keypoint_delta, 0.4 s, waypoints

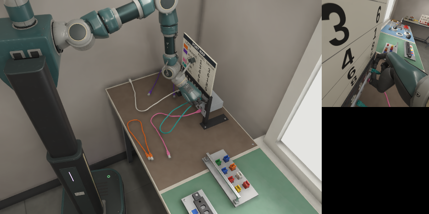R 191 931 913, 41 89 18, 52 -6 -85, 3, tips 20 33 107, 26 57 109, 6 45 63, -10 43 55, -23 42 50. Base. Camera 1908, 0 73 68, 100 0 0

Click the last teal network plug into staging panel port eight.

R502499504500500496496500504t501518491i496485489m500500499r501500500l501501500 B500500501
